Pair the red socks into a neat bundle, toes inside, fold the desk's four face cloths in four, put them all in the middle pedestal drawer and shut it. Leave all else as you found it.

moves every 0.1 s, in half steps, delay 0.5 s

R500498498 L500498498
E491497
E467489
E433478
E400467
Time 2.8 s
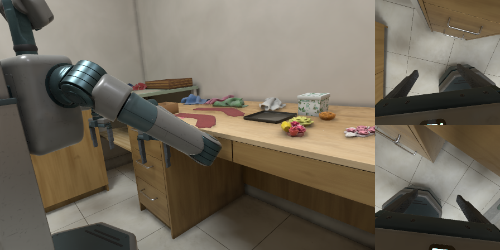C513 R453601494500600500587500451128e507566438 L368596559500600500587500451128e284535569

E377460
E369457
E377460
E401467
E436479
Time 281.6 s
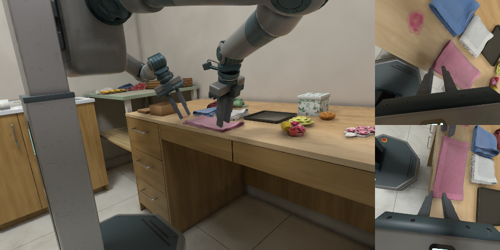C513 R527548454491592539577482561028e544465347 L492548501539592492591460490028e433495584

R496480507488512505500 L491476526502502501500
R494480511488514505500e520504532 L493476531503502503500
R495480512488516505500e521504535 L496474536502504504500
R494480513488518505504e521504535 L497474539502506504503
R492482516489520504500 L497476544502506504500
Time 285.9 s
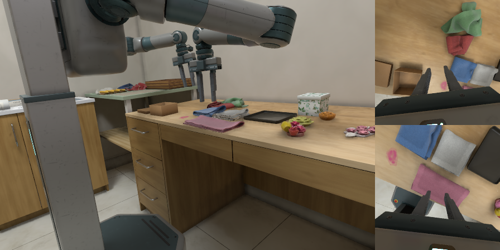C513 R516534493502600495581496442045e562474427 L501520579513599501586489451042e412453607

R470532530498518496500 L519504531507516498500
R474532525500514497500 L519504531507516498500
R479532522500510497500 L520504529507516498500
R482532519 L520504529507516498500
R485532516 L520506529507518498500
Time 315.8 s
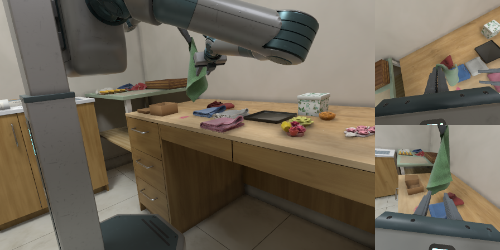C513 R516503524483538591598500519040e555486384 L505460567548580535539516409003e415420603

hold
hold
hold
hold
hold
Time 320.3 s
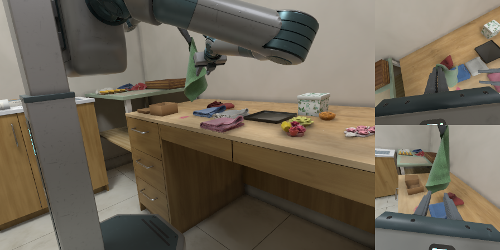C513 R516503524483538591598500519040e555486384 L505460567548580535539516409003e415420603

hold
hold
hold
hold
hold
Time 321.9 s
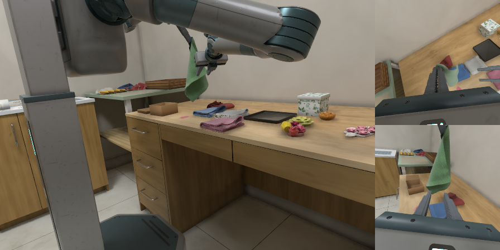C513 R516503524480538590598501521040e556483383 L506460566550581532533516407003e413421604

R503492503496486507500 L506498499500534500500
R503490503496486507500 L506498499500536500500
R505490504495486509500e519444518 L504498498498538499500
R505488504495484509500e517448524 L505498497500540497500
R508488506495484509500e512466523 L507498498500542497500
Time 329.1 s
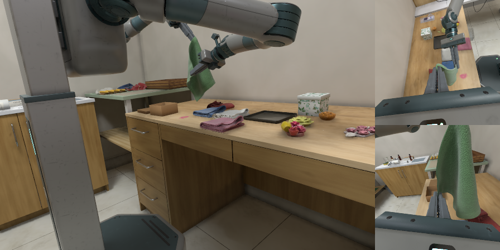C513 R504502543438543566578526557003e565467415 L510460565550581469431516430003e400436609

R502478434482494475500 L456506469501504506500
R504478436481494476500 L454512470
R502478437481496476500 L456516469499504504500
R504480439481496476500 L456520469
R503482440481494476500e495436496 L457522467499504504500e477502502
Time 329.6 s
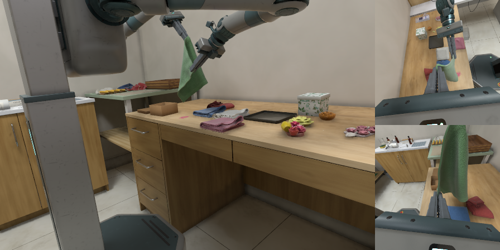C513 R504497529444561556580520557003e567449409 L501460559547582468429514431003e395435610

R503484440481494476500 L457526465
R501482442481494476500 L458530460501504506500
R500484443480494474500 L458536460
R500486446480494474500 L458540460501504506500
R499486448481494476500 L458542460
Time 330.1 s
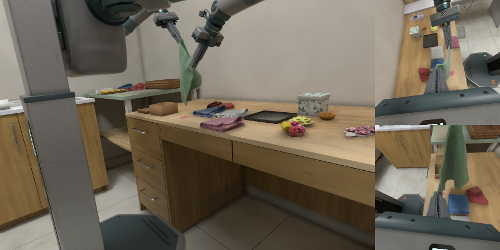C513 R505493516455577545581514557003e567436406 L492463553544583467427512433003e389436610

R499486448481496476500 L459544459499504504500
R498488449481496476500 L459546456499504504500
R496488451482496475500 L460550454
R497490453481494476500 L461550453499502504500
R495490455481494476500 L464554450499502504500
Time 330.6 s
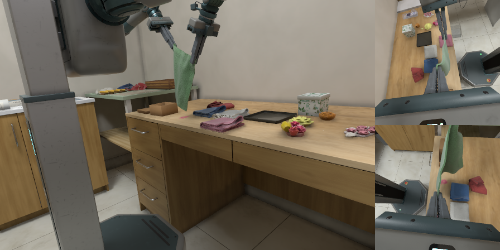C513 R505490504468589532580508559003e565424407 L483470546541585466425510434003e385438610

R496490458482494478500 L465552451501504506500
R497492472487496484500e486462527 L476538463
R498496483
hold
hold
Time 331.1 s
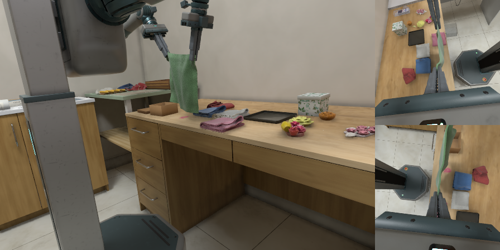C513 R505488494483597518579502561003e563413412 L475481537538586465424508435003e383442610

R498498499501500498500
L498498499
R498498499
hold
hold
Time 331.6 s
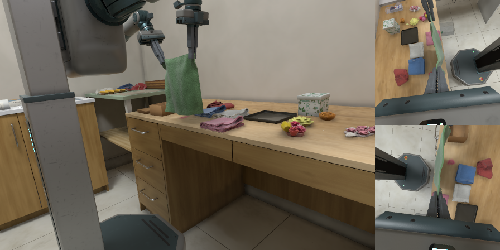C513 R505487490491599511578501563003e561408415 L471487531536587465423506437003e385444610

hold
hold
hold
hold
hold
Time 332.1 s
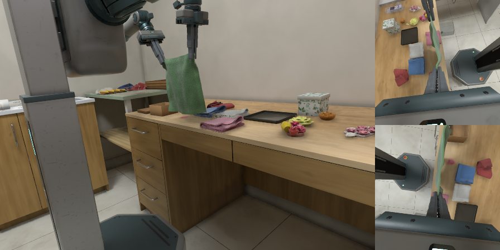C513 R505487490491599511578500563003e561408415 L471487532536587465423506437003e385444610

hold
hold
hold
hold
hold
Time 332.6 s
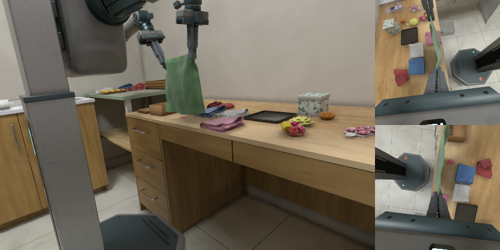C513 R505487490491599511578500563003e561408415 L471487532536587465423506437003e385444610

hold
hold
hold
hold
hold
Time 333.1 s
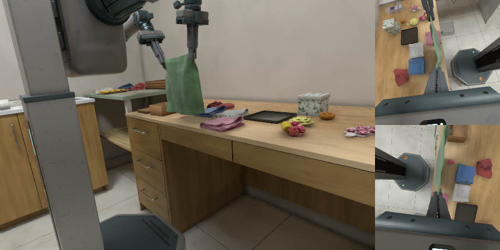C513 R505487490491599511578500563003e561408415 L471487532536587465423506437003e385444610

hold
hold
hold
hold
hold
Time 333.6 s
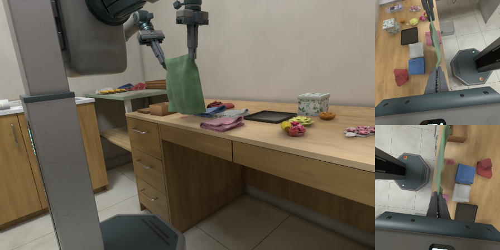C513 R505487490491599511578500563003e561408415 L471487532536587465423506437003e385444610

hold
hold
hold
hold
hold
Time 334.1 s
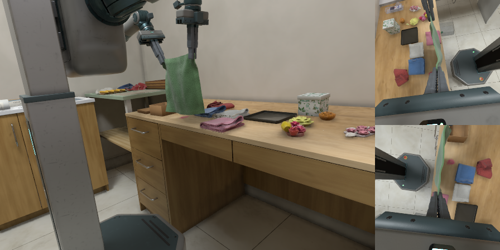C513 R505487490491599511578500563003e561408415 L471487532536587465423506437003e385444610

hold
hold
hold
hold
hold
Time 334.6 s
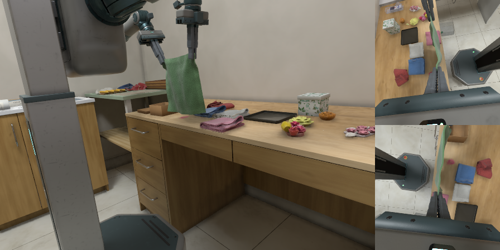C513 R505487490491599511578500563003e561408415 L471487532536587465423506437003e385444610

hold
hold
hold
hold
hold
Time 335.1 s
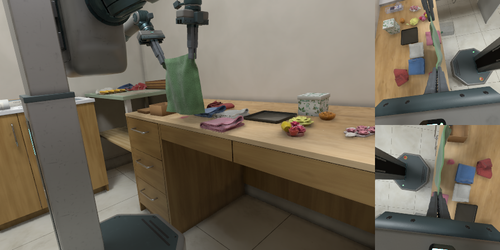C513 R505487490491599511578500563003e561408415 L471487532536587465423506437003e385444610

R483506483495500506500 L480504484492502509500
R467512468490498512500e502510504 L462510471485506519500e494504501
R456518456486498517500e507522501 L449516461478508524500
R451520452485498519500e507524504 L448518460478508524500
R445522450485498519500 L447520457482506522500
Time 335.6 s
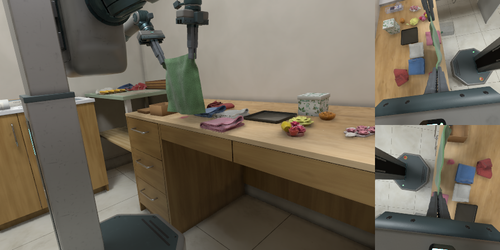C513 R505487490491599511578500563003e561408415 L471487532536587465423506437003e385444610

R441524449486498517500 L449522458484506520500
R444526452487498515500 L454526462487506515500
R454532462490498512500 L463532470490504512500
R472546477 L480546484
R494556495499500502500 L498556496499500502500
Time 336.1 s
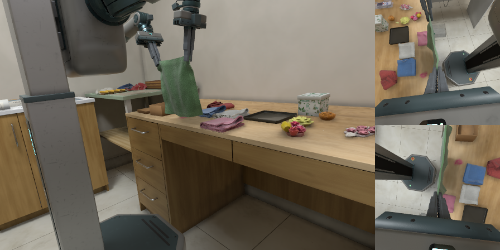C513 R497490483482598503577512563003e562412416 L463490526524586454421490440003e383446610

R518548512504500495500 L517548511504498495500
R538530529506500492500e504516501 L531530525506498492500
R554512542509502489500e501502496 L543512535510496490500
R563506549510502488500e498500499 L551506542512496489500
R563504549511502486500e500500497 L555504543510496488500
